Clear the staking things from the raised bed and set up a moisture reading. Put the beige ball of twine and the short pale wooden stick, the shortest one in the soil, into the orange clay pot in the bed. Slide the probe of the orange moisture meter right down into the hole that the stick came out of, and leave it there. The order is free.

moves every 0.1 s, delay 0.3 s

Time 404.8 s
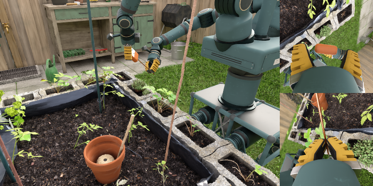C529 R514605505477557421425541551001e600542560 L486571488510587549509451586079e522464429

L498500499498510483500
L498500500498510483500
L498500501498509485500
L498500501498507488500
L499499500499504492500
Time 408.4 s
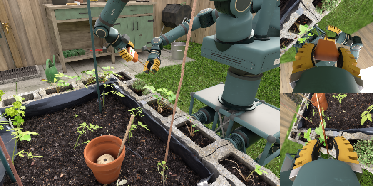C529 R514605505477557421425541551036e600542560 L487575489562570535508450586054e509483439

R513474535500500500503 L499498496499498501500
R515474535 L497495489497495502500
R516474534500500500507 L494491481494491503500
R517474533 L491488473492487504500
R515479528e520489519 L490486469490485505500
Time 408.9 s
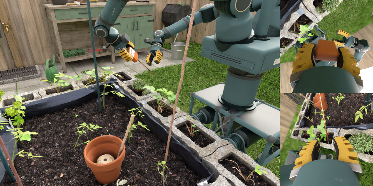C529 R518596518477557421425541552036e605536569 L486574488561571535507451587054e509483438

R511484521 L490486467490485505500
R506490513 L490487467490485505500
R503495505 L489490467490485505500
L489494466489484505500
L489497467489484506500
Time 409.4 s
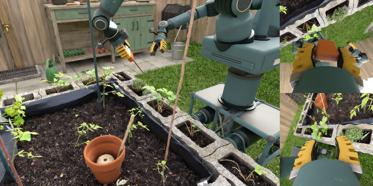C529 R525586532477557421425541552045e615528580 L483569475548580536491463593054e516472434

L490502467489484506500
L490507467490484505500
L490511468490485505500
L489515468489485505500
L490519468489485505500
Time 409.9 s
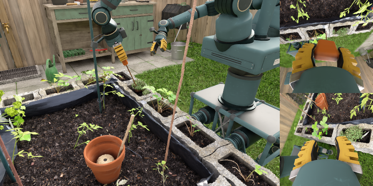C529 R526584534477557421425541552045e616528581 L477567456529591530464481591054e522463432

L490524467489484506500
L490526468490484506500
L491527468490484506500
L494532468489485505500
L499538470490486505500
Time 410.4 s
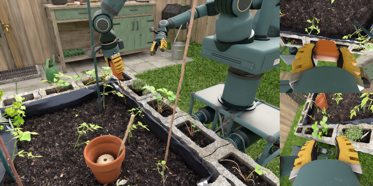C529 R526584533477557421425541552045e616528581 L472576439513597519441492581054e521464431

L506542477492488504500e488523498
L513544483494491503500e489525496
L516541489495494503500
L517536493497496502500
L514528495498497501500
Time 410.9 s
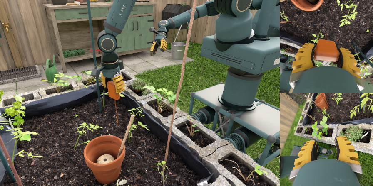C529 R526584533477557421425541552045e616527581 L472595425503600505424499565054e516474430

L509518496499498500500
L505509498499499500500
L502503500
hold
hold
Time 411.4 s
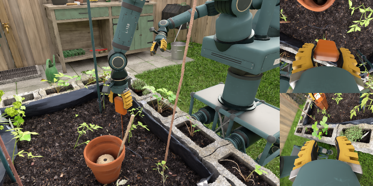C529 R526584533477557421425541552045e616527581 L478609422501600500420500560054e512483430

L500508500
L500517499
L500526499
L499530500
L500535500
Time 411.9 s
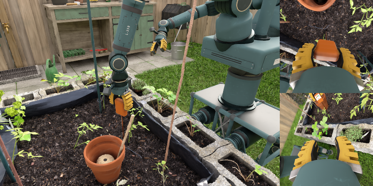C529 R526584534477557421425541552045e616527581 L479612422501600500420501560054e512485430

L500537500500500501500
L500536500
L501533500
L500525500
L500516500
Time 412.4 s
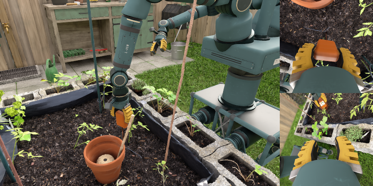C529 R526584533477557421425541552045e616527581 L478629422500600500420500560054e509500429

L500507500
hold
hold
hold
hold
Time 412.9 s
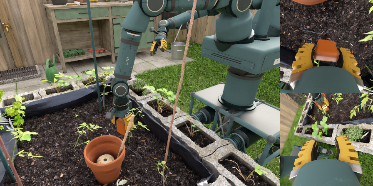C529 R526584534477557421425541552045e616527581 L479638422500600500420500560054e508510429

hold
hold
hold
hold
hold
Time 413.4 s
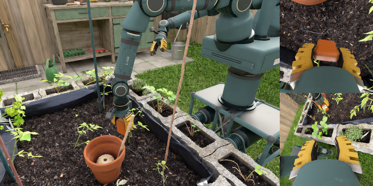C529 R526584533477557421425541552045e616527581 L479638422500600500420500560054e508510429

L500501500500500500516
hold
hold
hold
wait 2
L500496500
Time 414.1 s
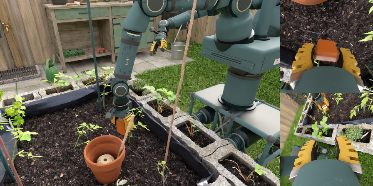C529 R526584533477557421425541552045e616527581 L479638422500600501420500560064e508511429

L500487500
L500475500
L501463501
L502456502
L504453504
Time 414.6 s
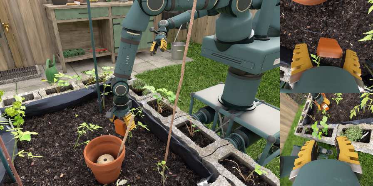C529 R526584533477557421425541552045e616527581 L479637422500600500420500560075e508509429

L505452506
L506452508
L507455509
L507455509e516458506
L507460508e516464504
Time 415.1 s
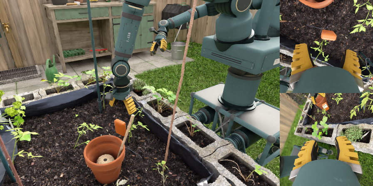C529 R526584533477557421425541552045e616527581 L480617423500600500420500560075e511487431

L505468505
L504479504
hold
L500498500
hold
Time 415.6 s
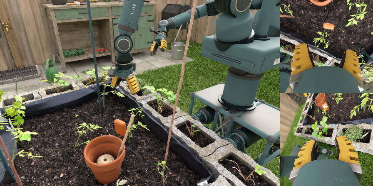C529 R526584533477557421425541552045e616527581 L483593427500600500420500560075e518467434

hold
hold
hold
hold
hold
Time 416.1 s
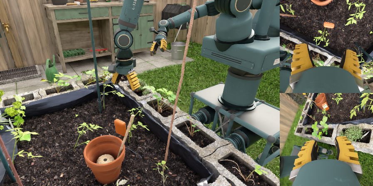C529 R526584533477557421425541552045e616527581 L484591428500600500420500560075e519466434

hold
hold
hold
hold
hold
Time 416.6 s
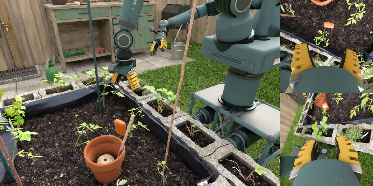C529 R526584533477557421425541552045e616527581 L484591428500600500420500560075e519466434

done
